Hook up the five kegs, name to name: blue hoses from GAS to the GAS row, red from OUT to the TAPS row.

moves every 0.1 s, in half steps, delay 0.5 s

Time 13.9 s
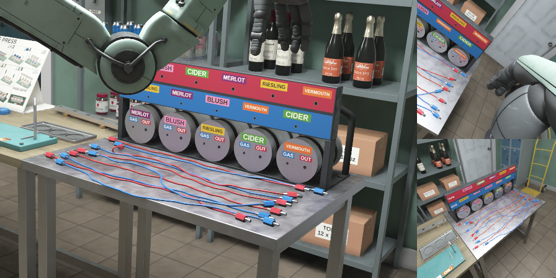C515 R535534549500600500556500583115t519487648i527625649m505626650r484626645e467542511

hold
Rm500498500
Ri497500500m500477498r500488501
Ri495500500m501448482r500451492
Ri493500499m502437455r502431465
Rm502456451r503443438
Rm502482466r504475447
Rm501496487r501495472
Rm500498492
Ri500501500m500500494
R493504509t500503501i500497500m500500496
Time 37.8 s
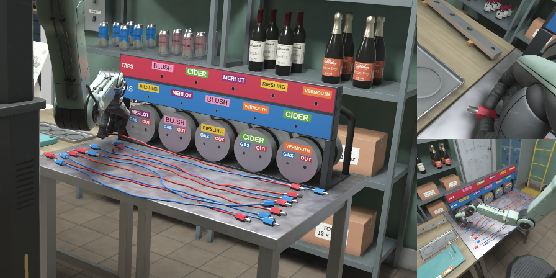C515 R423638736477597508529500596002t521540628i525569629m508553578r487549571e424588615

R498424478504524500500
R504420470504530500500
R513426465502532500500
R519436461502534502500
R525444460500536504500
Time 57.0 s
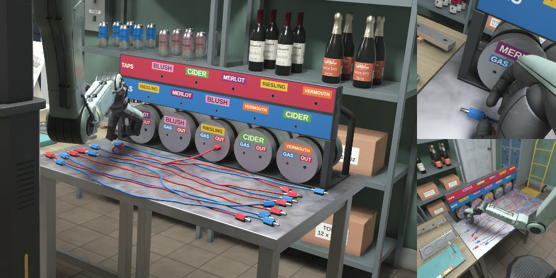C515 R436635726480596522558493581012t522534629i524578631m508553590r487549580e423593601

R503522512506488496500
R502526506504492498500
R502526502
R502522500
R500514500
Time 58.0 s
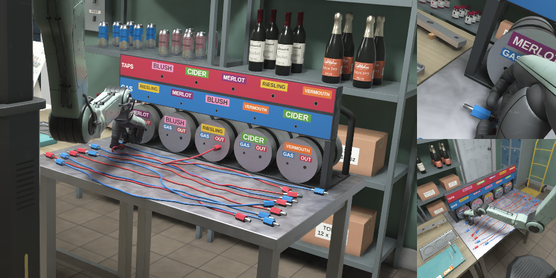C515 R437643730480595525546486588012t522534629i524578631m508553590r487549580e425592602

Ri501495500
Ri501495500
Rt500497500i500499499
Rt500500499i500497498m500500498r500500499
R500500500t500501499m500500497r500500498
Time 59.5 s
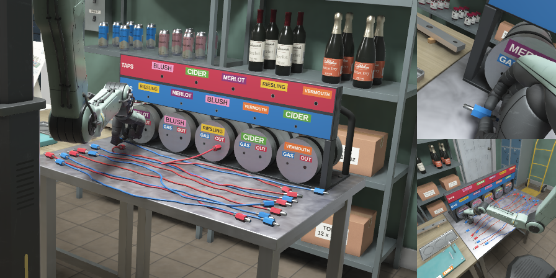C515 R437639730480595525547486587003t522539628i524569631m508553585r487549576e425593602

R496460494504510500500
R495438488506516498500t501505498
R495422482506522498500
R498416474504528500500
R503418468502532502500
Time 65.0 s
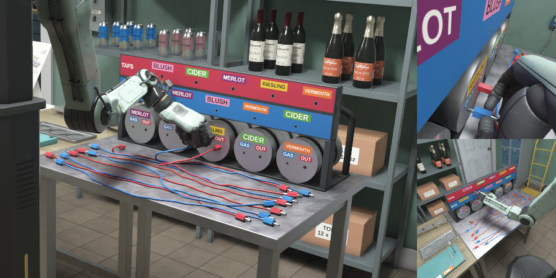C515 R502630698530591529583490445002t522540628i524570631m508553585r487549576e432588613

hold
hold
Rt502510496i502489494m500500498r500500499
hold
Rt502511495i502488494m500500498r500501499
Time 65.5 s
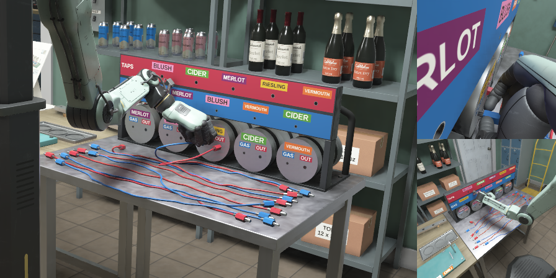C515 R504629702532589531583489446002t521540629i524570632m508553583r487550574e432587616

Rt502512494i503487493r500501499
hold
Rt502513494i502486492m500501499r500500499
Rt502514493i501486492m500501498r500500499
R500500502
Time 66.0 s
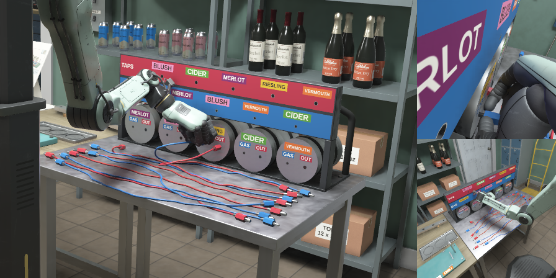C515 R504629702532589531583489445002t521540629i524569632m508553581r487550572e432587616

Rt503516492i503485492r500501499
R500502500t503514493i502488493r500500499
R500504498t502507496i501496496m500500502r500499504
R500506496t502499499i500505499m500499505r500499506
Rt502496500i499509500m500499510r500499507
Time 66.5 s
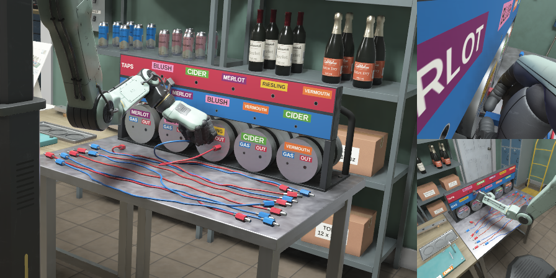C515 R504629702532589531583489446002t521540629i524568631m508554579r487550570e432587616

R498502494t502495501i499509501r500499507
R491502485t501496500i499505500m500500506
R485504481502500500500t500499500i500501500m500500502
R484504479
R484504477i500499500
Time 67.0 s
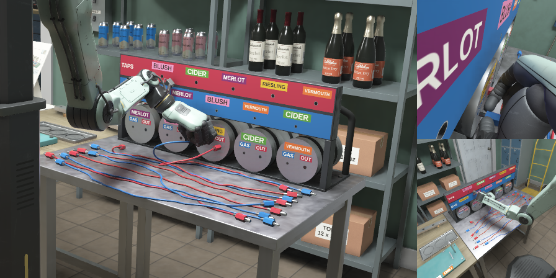C515 R504630702532589532583489446002t521540628i524569630m508553581r487550573e432587615

R486504479500500498500
R489504485
hold
hold
Rt500501500i500498500
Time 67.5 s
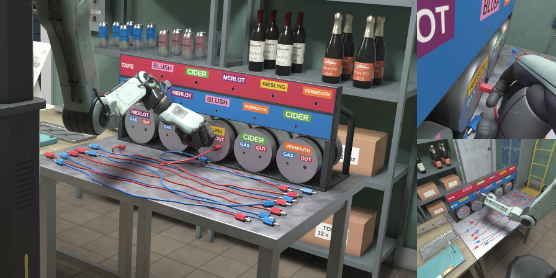C515 R501631698532589532583490445010t523536629i524577631m508552590r487549580e431589611

R500500498t500504500i501495500
R500500498t500504500
Ri501495500
Rt500502500i500495500
hold
Rt500503500
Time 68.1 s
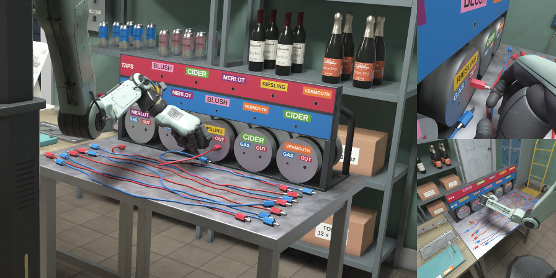C515 R499631695533589532583489445009t522536629i524576631m508552590r487549580e429591607

Rt500504500
Rt500501499i500498499r500500499
Rt500503498i501496498m500500497r500500497
R500500502t500500499i500500499m500500501r500499500
R504500506t500501501i500502501m500500501r500500501
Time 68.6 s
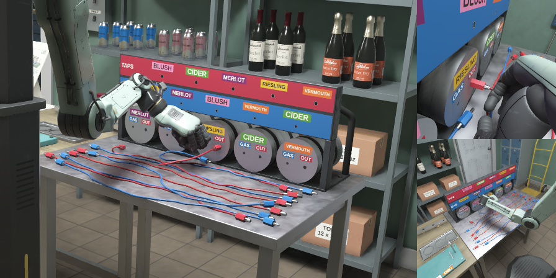C515 R499631695533589532583489445001t523540629i524569631m508552590r487549580e429591607

R505498510
R507496513
R507496515
R507498515
R507498513
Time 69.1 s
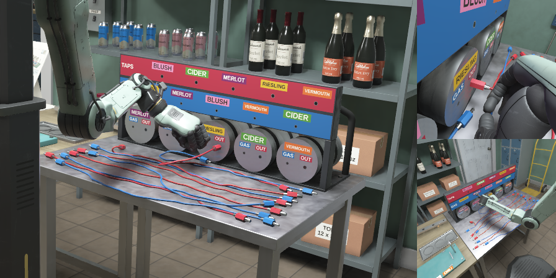C515 R499631695533589532583489445000t523544628i525566629m508552588r487549578e429591607

R507496513
R507498513
R505500508
R502500502t499499500i499502500
R497500492t500495500i499505500
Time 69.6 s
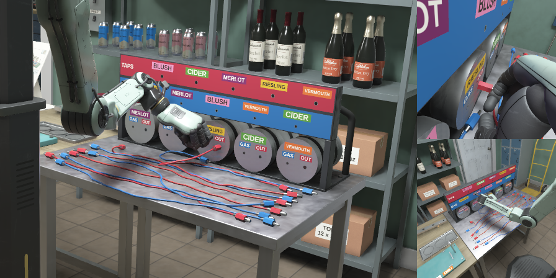C515 R501631698533589532583489445000t523544629i525568631m508552590r487549580e430589611

R491500483t500492500i499508500
R489500481
R491502483
hold
hold
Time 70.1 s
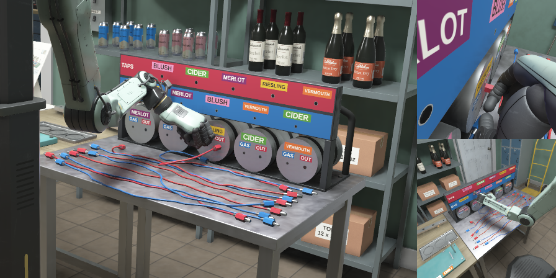C515 R502630701533589532583489445000t523544629i525569631m508552590r487549580e431588614

R500500500
hold
R496498500t500499500i500501500
R484496503502500504500t500498500i500502500
R467492507501500510500
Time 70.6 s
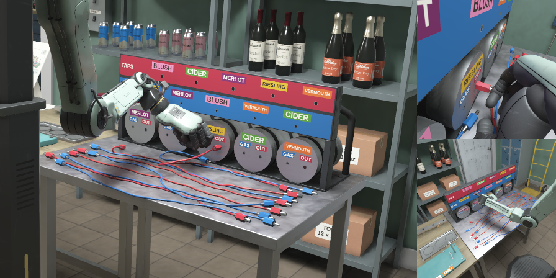C515 R500631697533589532583489446009t523537629i524577631m508552590r487549580e430590609

R445490514499500514500
R428492522499500516500
R424498528499500516500
R423506532497500516500
R425514536495500514500
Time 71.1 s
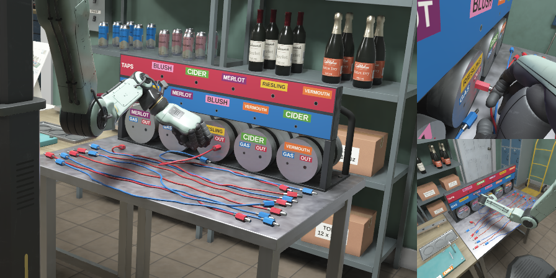C515 R499630697532589533583490445010t522536629i524578631m508552590r487549580e430590609

R431520537495500512500
R443516532495498510500
R460512521
R481506511500500504500
hold
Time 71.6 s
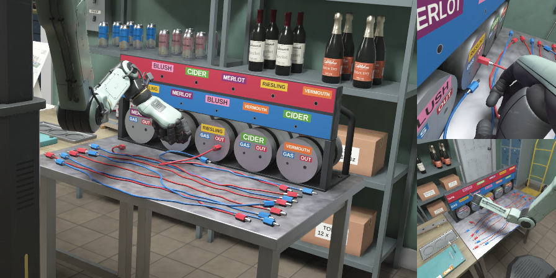C515 R479629703519593532584501445011t522535629i524579631m508552590r487549580e427588614

hold
R500500500
hold
R508506505500504496500
R517514509500508494500
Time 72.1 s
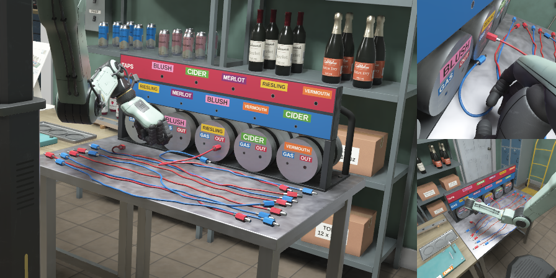C515 R466634710513595529584505445011t522535629i524579631m508552590r487549580e424585622

R525522516503510492500
R527528518505512490500
R521530514503510492500
R511530507500506494500
R506526504
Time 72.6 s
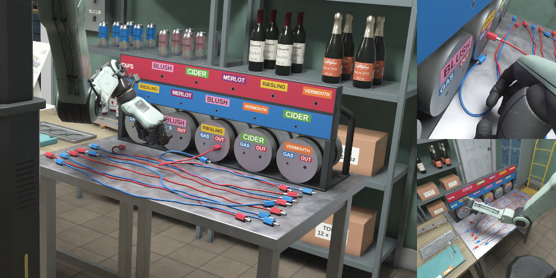C515 R467634710514595529583504444011t522535629i524579631m508552590r487549580e424585622

R502522502
R500512500
hold
Rt500502500i500498500
Rt499505500i500495500
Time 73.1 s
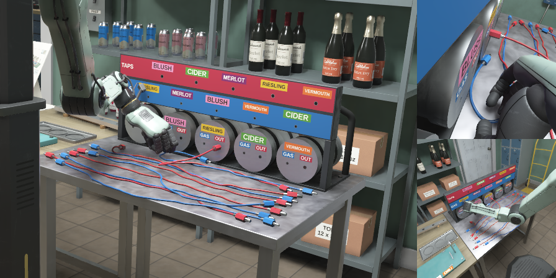C515 R473642714523593529578500437011t522535629i524579631m508552590r487549580e425581629

Ri500495500
Ri500495500
Ri501495500
Rt500501500i501495500
Rt500501500i501495500
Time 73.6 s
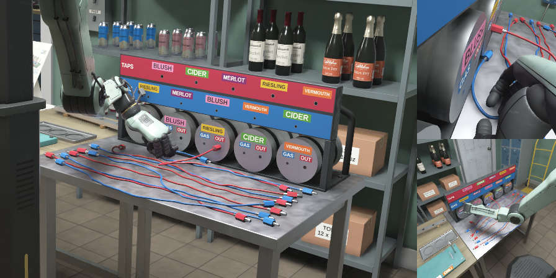C515 R473644715524593529578500437010t523536629i524577631m508552590r487549580e425581630

Rt500503500i500495500
Rt500504501i500495500
Rt500504500i501495499
Rt500504500i501495499
Rt500504500i501495499
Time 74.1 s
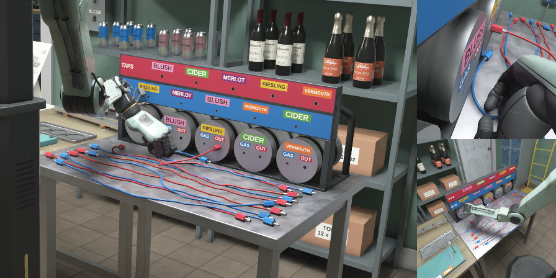C515 R473644715524593529578500437001t522540628i525569631m508552590r487549580e425581630

Rt499504500
Rt500503499
Rt501509495i502490494m500500497r500500497
Rt501515491i503485489m500499496r500500496
Rt501517490i502484488m500500496
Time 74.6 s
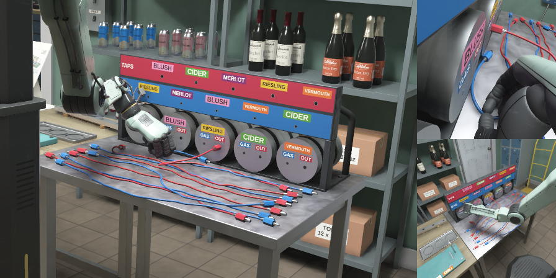C515 R473644714524593529578500437000t523544629i525563631m508552590r487549580e425581630

Rm500500496r500500497
Rm500500496r500500497
Rm500500496r500500497
Rm500500496r500501497
R500500498m500500496r500501497
R493490489500498500500m500500496r500501497
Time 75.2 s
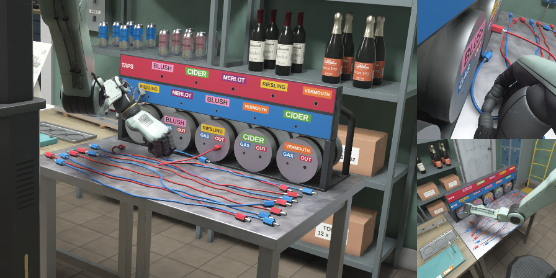C515 R473644715524593529578500437000t523545629i526562631m508552586r487549576e425581630

R486480479500494500500m500501497r500501497
R479476466500492500500t501513493i503487492r500501497
R473478458500488500500m500502499
R470486449500486500500t501515492i503485490r500501499
R470494445500484500500t502517490i504484488
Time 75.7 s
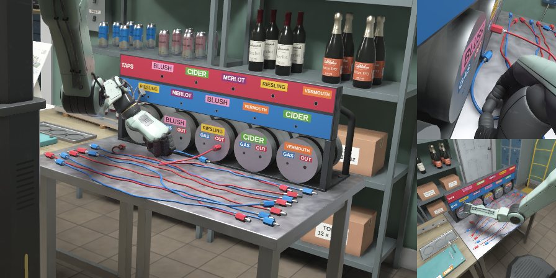C515 R473644714524593529578500437000t523545629i525562631m508552579r487550571e425581629

R470498443498482502500
R471500441498480502500
R475500442498480500500i504484489
R477500442498480500500
R478502444498480500500
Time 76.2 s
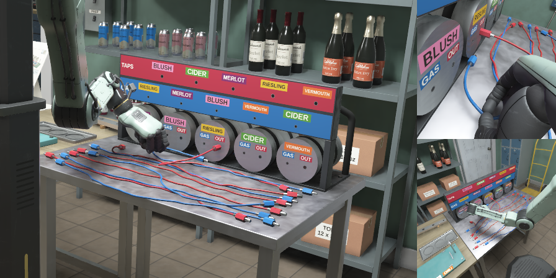C515 R466639705521593531583500445000t523545629i525562632m508554576r487551568e422588615

R480502446498478500500
R484502447498478502500
R488504453500480502500
R493516465500486500500
R496522480498492500500t501515492i503486490
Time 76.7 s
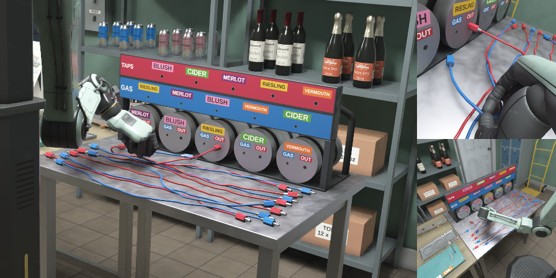C515 R459639689514593533592500461000t523545629i525562631m508554576r487552567e420595593

R499516492498496500500t501510494i502492493m500500502r500499502
R500506500500498500500t500500497i500503497m500498508r500499506
Rt499493499i498511499m500497510r500496509
Rt499491501i498512500m500499510r500498509
Rr500499506
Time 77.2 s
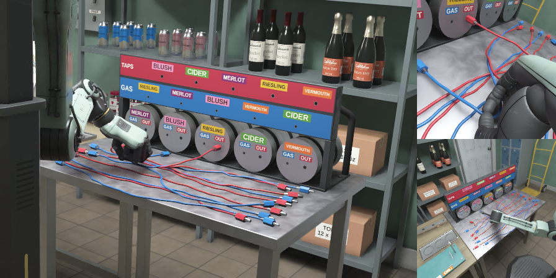C515 R454640675507594534598500479000t523545629i525562631m508554576r487552567e421596573

R500500500t500497501
Ri500500501m500500502
R500496500t500499500i500501500
R500480500t500497500i500503500
R502466504500502500500
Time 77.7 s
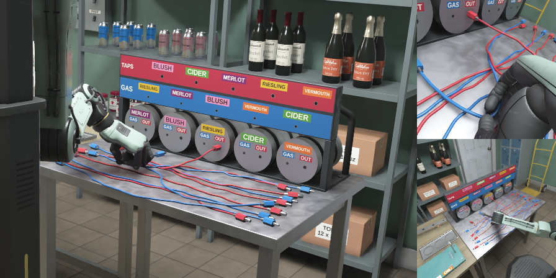C515 R454642674506594533598500481003t522540628i524572630m508552586r487548577e421596571

R512462527500508500500
R524468552498516502500
R532486573496522502500
R537500585494526502500
R541504590494528502500
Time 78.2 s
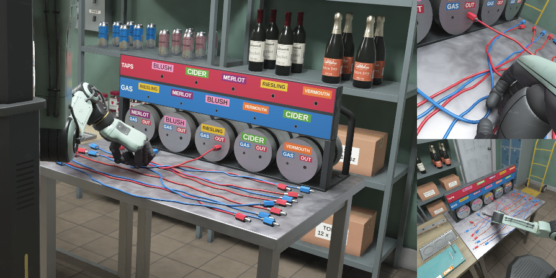C515 R454640674507594533598500481009t522536629i524577631m508552590r487548579e421596571

R538502583496526500500
R529500564498520500500
R521500544500514502500
R510500523
R504500506500502500500
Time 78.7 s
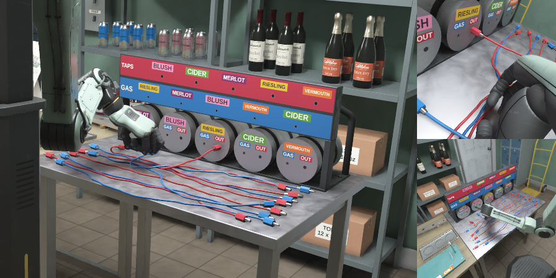C515 R461635689510595530594500465012t522534629i523579631m508552590r487548579e421594594

hold
hold
R491500507
R483500517500504500500
R472500524500506500500
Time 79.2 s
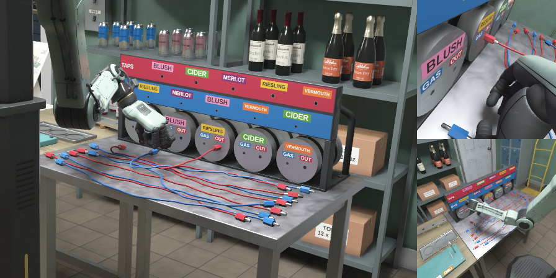C515 R468635705514596525587500450012t522534629i523579631m508552590r487548579e424588617

R467498532500506500500
R472500526500506500500
R478500520500504500500
R489498509500502500500
R498498502
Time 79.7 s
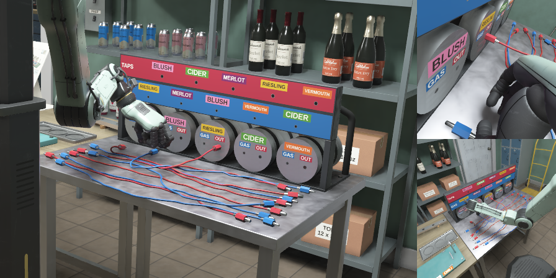C515 R467635707515596525586500449012t522534629i523579631m508552590r487548579e423587619

hold
hold
R512510501
R522520500
R522526498
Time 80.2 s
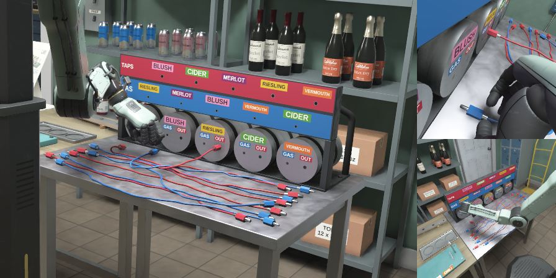C515 R460635713516596524583499445012t522534629i523579631m508552590r487548579e421583626

R516528497
R506528498
R500522500502500500500
R500512500
hold
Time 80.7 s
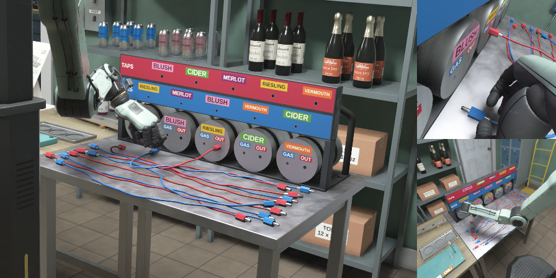C515 R463638713516596524583500445012t522534629i523579631m508552590r487548579e422583626

hold
Rt500502500i500498500
Rt500505500i500495500
Ri500495500
Ri500495500
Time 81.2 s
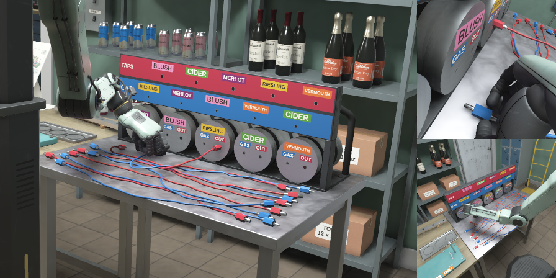C515 R465644712516596525583500445012t522534629i523579631m508552590r487548579e423583626

Ri501495500
Rt500501500i501495500
Rt500497500i500499500
Rt501503497i501495497m500500498r500500499
Rt502511494i502490494m500499496r500500496
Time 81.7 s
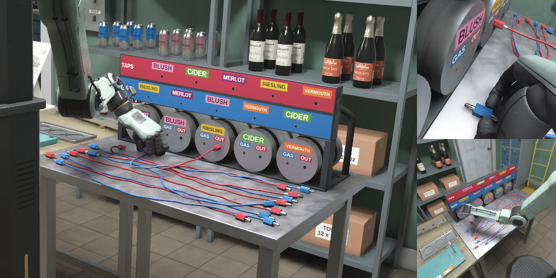C515 R465644712516596525583500445005t522539629i524574631m508552590r487548579e423583626

Rt502515492i503487492
Rt501513494m500500496r500500496
R500490500t502515494i502486493m500500496r500500497
R500478500m500500496r500500497
R500474500t502514494m500500496r500501497
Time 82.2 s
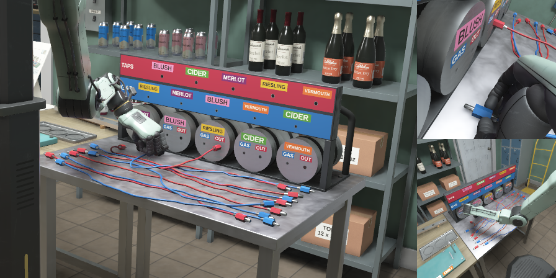C515 R465644712516596525583500445003t522539628i525569630m508552589r487548579e423583626

R500478498m500500496r500501497
R500486498
Rm500501497r500501497
hold
hold
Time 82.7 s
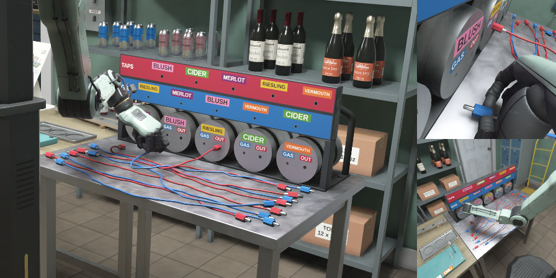C515 R465641712516596525583500445001t522541628i527569630m508552582r487549573e423583626

Rt503514493m500501498r500502499
hold
R500490498
R498474496
R499452490502502498500
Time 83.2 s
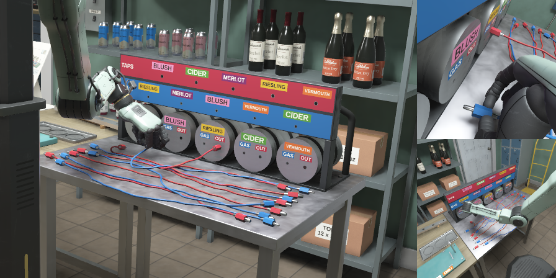C515 R465638712516596525583500445001t522541628i527569630m508553577r487550568e423583626

R503430482502502494500
R522428474503502492500
R549440464503504492500
R572460456503506492500
R582480450503508490500
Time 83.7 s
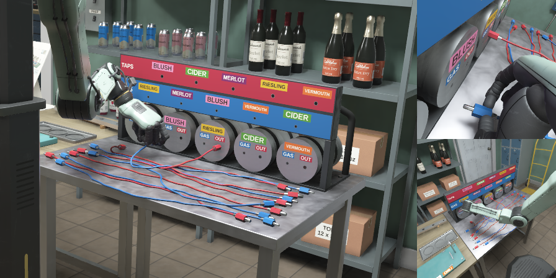C515 R464634711516595525583500445001t522541628i527569630m508554576r487552568e423584625

R583500444503510488500
R579514440501510488500
R570532449499506490500
R556556472499500492500
R541562493498494496500
